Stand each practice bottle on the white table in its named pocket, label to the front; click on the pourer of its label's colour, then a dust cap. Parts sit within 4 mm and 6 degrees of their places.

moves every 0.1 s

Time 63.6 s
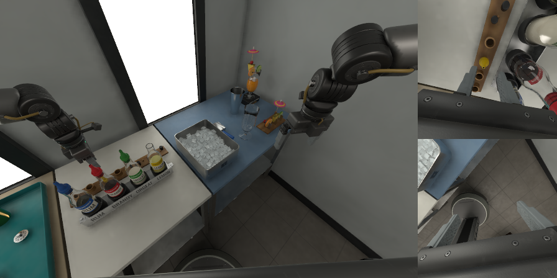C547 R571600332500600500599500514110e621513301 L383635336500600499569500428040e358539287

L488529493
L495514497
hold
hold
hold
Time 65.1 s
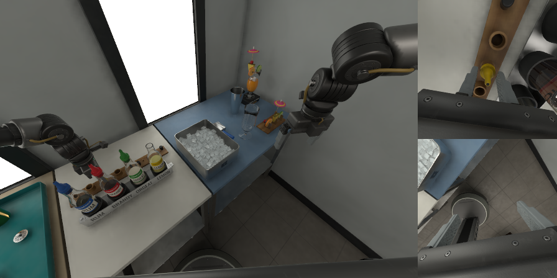C547 R571600332500600500599500514110e621513301 L379656334500600500570500428036e358552289

hold
L500499500501500500464
hold
L500500500
hold
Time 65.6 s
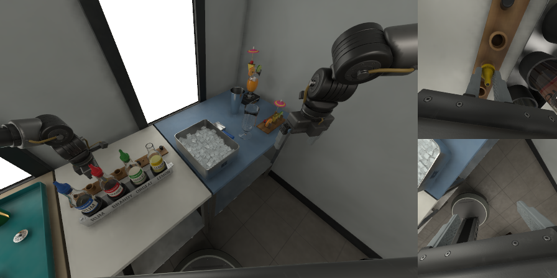C547 R571600332500600500599500514110e621513301 L379656334500600501570501428019e357552288

hold
hold
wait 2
L500491500
L500481500
L500467500
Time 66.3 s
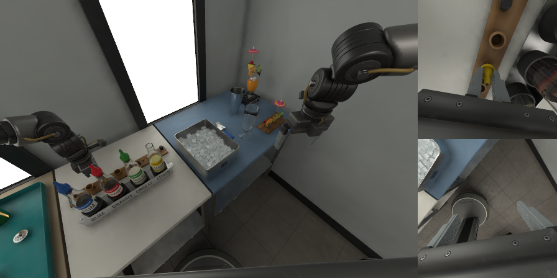C547 R571600332500600500599500514110e621513301 L379651334500600501569501428018e357550287

L501459500
L509454506
L518455515499499500500e511474511
L531458525e522473524
L540461534499500500500
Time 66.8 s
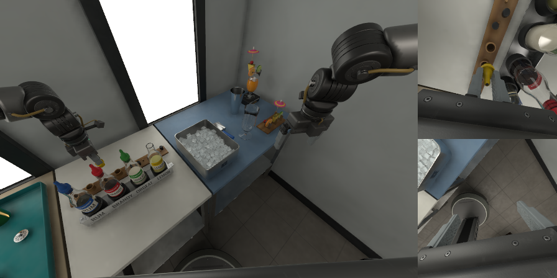C547 R571600333500600500599500514110e621513301 L385632339500600500570500429018e360539290

L547464537
L549466535
L552466529e544473531
L555466523e545470526
L557466515e543469520
